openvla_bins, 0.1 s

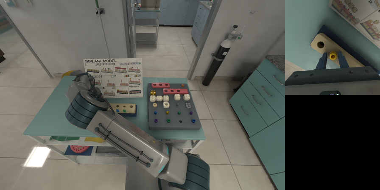R -317 64 825, 1 67 74, 74 -50 45, 33. Base. Camera 736, 0 -66 -75

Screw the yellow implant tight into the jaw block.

128 128 128 128 113 111 76 128 128 128
